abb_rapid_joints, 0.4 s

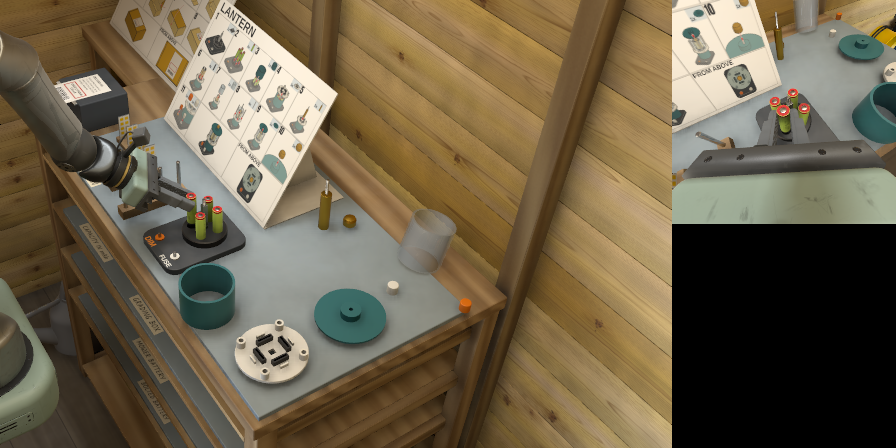R joints -28 11 6 142 -101 47 147, 462 90 102, 75 -35 -56, -42 -91 0, 17. Torso joints 516. Camera -62 -975 1100, 48 58 -66, 81 -58 8
MoveAbsJ [-28.2,11.0,5.6,142.3,-100.7,46.8,147.2], vmax, fine, tool0;
g_MoveTo 16.8;
Set_torso [516.3];

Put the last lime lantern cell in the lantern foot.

MoveAbsJ [-28.2,12.0,5.6,142.6,-102.0,47.2,149.0], vmax, fine, tool0;
g_MoveTo 9.9;
